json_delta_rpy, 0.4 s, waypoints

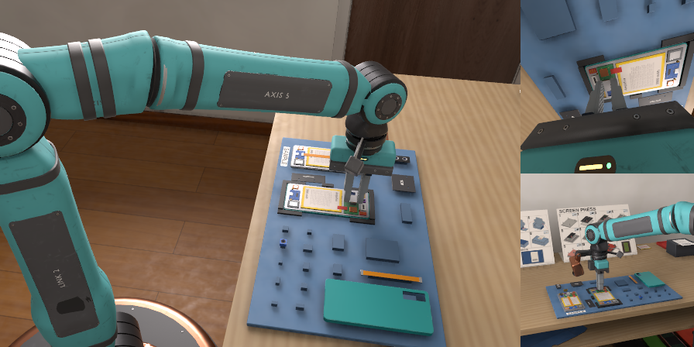R 511 241 35, 0 -1 -100, -100 3 0, 14. Camera 400 -477 666, -8 77 -64, 99 11 2

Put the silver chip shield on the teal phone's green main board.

{"arm": {"position": {"x": 1.8, "y": 1.9, "z": -1.2}, "rotation": {"roll": 0.3, "pitch": -0.1, "yaw": 0.0}, "grip": 0.11}}
